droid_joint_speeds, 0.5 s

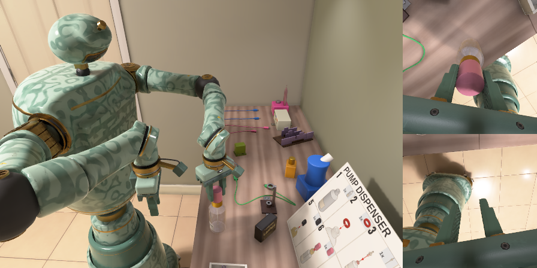R joints 120 50 -112 137 125 -92 92, 328 -190 232, 0 0 -100, 31 -95 0, 30. L joints 93 4 -96 82 117 -100 68, 460 -38 158, 1 0 -100, -65 -76 -1, 35. Torso joints 345. Base. Camera 612 -638 755, -26 82 -52, 96 27 -6

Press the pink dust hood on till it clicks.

[0.00, 0.00, 0.00, -0.01, 0.00, 0.00, -0.01, 0.73, -0.02, -0.01, -0.01, -0.02, -0.03, 0.01, -0.01, 0.74, -0.001, 0.000, 0.000, 0.000]
